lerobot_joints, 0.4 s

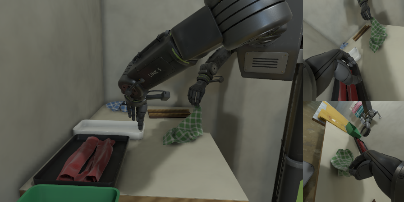R joints 87 72 -129 136 71 -17 -17, 302 -136 117, 3 17 -98, 22 96 18, 0, tips 13 38 102, 19 47 105, 4 46 104, -11 42 103, -24 44 92. L joints 76 91 -105 118 124 -32 -68, 377 294 142, 9 -16 -98, -45 88 -18, 37, tips 12 -15 104, 17 -64 105, 3 -64 105, -11 -65 102, -23 -66 92. Torso joints 834. Base. Camera 66 878 373, 41 -88 -24, -90 -43 2
{"right_j1.pos": 87.0, "right_j2.pos": 72.1, "right_j3.pos": -128.8, "right_j4.pos": 135.7, "right_j5.pos": 71.2, "right_j6.pos": -16.5, "right_j7.pos": -17.0, "right_grip.pos": 0, "right_thumb_x.pos": 13.1, "right_thumb_y.pos": 38.1, "right_thumb_z.pos": 101.9, "right_index_x.pos": 18.5, "right_index_y.pos": 46.6, "right_index_z.pos": 104.7, "right_middle_x.pos": 3.9, "right_middle_y.pos": 46.0, "right_middle_z.pos": 104.2, "right_ring_x.pos": -10.7, "right_ring_y.pos": 42.4, "right_ring_z.pos": 102.5, "right_little_x.pos": -23.6, "right_little_y.pos": 44.3, "right_little_z.pos": 91.8, "left_j1.pos": 75.6, "left_j2.pos": 91.2, "left_j3.pos": -104.6, "left_j4.pos": 118.0, "left_j5.pos": 124.4, "left_j6.pos": -31.5, "left_j7.pos": -68.0, "left_grip.pos": 46, "left_thumb_x.pos": 12.4, "left_thumb_y.pos": -14.9, "left_thumb_z.pos": 104.3, "left_index_x.pos": 17.4, "left_index_y.pos": -64.4, "left_index_z.pos": 105.1, "left_middle_x.pos": 3.5, "left_middle_y.pos": -64.2, "left_middle_z.pos": 105.2, "left_ring_x.pos": -10.9, "left_ring_y.pos": -64.7, "left_ring_z.pos": 102.4, "left_little_x.pos": -22.7, "left_little_y.pos": -66.4, "left_little_z.pos": 92.1, "t1.pos": 833.7, "forward.pos": 0.0, "left.pos": 0.0, "turn_left.pos": 0.0}

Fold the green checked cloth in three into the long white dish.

{"right_j1.pos": 79.1, "right_j2.pos": 79.0, "right_j3.pos": -124.6, "right_j4.pos": 130.8, "right_j5.pos": 105.8, "right_j6.pos": -14.8, "right_j7.pos": -59.2, "right_grip.pos": 0, "right_thumb_x.pos": 14.5, "right_thumb_y.pos": 50.3, "right_thumb_z.pos": 95.9, "right_index_x.pos": 17.2, "right_index_y.pos": 37.0, "right_index_z.pos": 100.7, "right_middle_x.pos": 4.1, "right_middle_y.pos": 42.7, "right_middle_z.pos": 102.8, "right_ring_x.pos": -10.7, "right_ring_y.pos": 42.4, "right_ring_z.pos": 102.5, "right_little_x.pos": -23.5, "right_little_y.pos": 44.3, "right_little_z.pos": 91.8, "left_j1.pos": 75.6, "left_j2.pos": 91.2, "left_j3.pos": -104.6, "left_j4.pos": 118.0, "left_j5.pos": 124.4, "left_j6.pos": -31.5, "left_j7.pos": -68.0, "left_grip.pos": 45, "left_thumb_x.pos": 12.6, "left_thumb_y.pos": -14.7, "left_thumb_z.pos": 104.3, "left_index_x.pos": 17.3, "left_index_y.pos": -64.4, "left_index_z.pos": 105.1, "left_middle_x.pos": 3.5, "left_middle_y.pos": -63.8, "left_middle_z.pos": 105.2, "left_ring_x.pos": -10.8, "left_ring_y.pos": -64.7, "left_ring_z.pos": 102.4, "left_little_x.pos": -22.7, "left_little_y.pos": -66.5, "left_little_z.pos": 92.1, "t1.pos": 833.6, "forward.pos": 0.0, "left.pos": -0.1, "turn_left.pos": 0.0}
